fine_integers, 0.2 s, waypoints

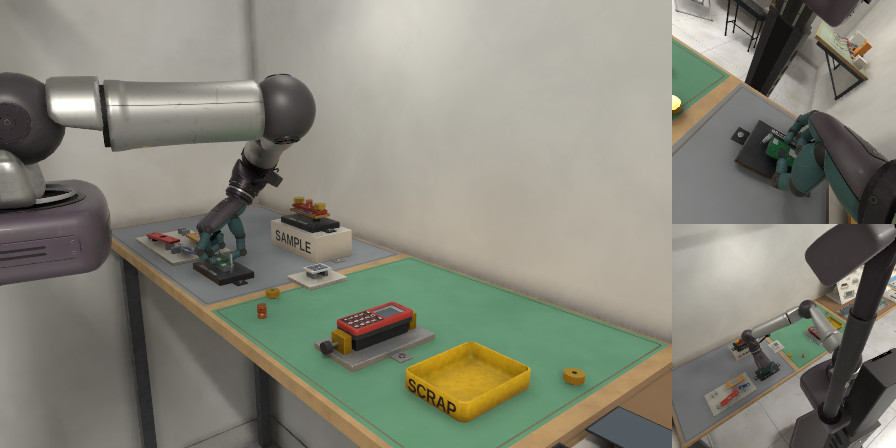R 375 247 21, 2 -8 -100, -99 -17 0, 15, tips 16 26 106, 17 68 108, 6 45 63, -10 43 56, -22 42 51. Base. Camera 114 -811 379, 42 87 -25, 90 -44 -1
37454,24673,2127,23622,-19857,1042,1497,1607,2637,10573,1728,6759,10826,632,4511,6274,-991,4321,5552,-2192,4179,5095,0,0,0

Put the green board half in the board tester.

37488,24627,1801,23676,-19736,1129,1,1674,3104,10415,1845,6010,10521,634,4487,6314,-1009,4347,5529,-2157,4177,5096,2,8,1
